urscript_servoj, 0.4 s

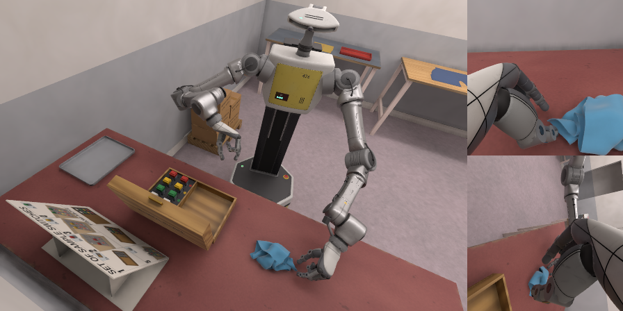R joints 31 57 -14 128 89 -72 -61, 574 -211 223, 55 17 -82, -29 96 1, 22, tips 14 24 135, 17 78 136, 7 47 80, -11 44 71. L joints 49 28 -38 61 61 -35 32, 854 148 35, 10 -59 -80, -99 0 -12, 15, tips 15 -29 134, 16 -73 136, 7 -47 80, -11 -44 72. Torso joints 716. Base. Camera 1169 -109 847, -69 -10 -71, -23 97 10
servoj([0.5385, 0.9932, -0.2367, 2.2409, 1.5559, -1.2571, -1.0570]) # right
rq_move(200) # right
set_thumb([0.014, 0.024, 0.135]) # right
set_index([0.017, 0.078, 0.136]) # right
set_middle([0.007, 0.047, 0.080]) # right
set_ring([-0.011, 0.044, 0.071]) # right
servoj([0.8590, 0.4931, -0.6673, 1.0673, 1.0646, -0.6160, 0.5592]) # left
rq_move(218) # left
set_thumb([0.015, -0.029, 0.134]) # left
set_index([0.016, -0.073, 0.136]) # left
set_middle([0.007, -0.047, 0.080]) # left
set_ring([-0.011, -0.044, 0.072]) # left
set_torso([0.716])
set_base([0.000, 0.000, 0.0000])

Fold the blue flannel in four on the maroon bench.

servoj([0.5386, 0.9930, -0.2369, 2.2399, 1.5562, -1.2571, -1.0579]) # right
set_thumb([0.015, 0.024, 0.135]) # right
servoj([0.8653, 0.4549, -0.6765, 1.0074, 1.0678, -0.5829, 0.5313]) # left
set_thumb([0.014, -0.028, 0.134]) # left
set_middle([0.006, -0.047, 0.080]) # left
set_ring([-0.011, -0.044, 0.071]) # left
set_base([0.000, 0.000, -0.0004])
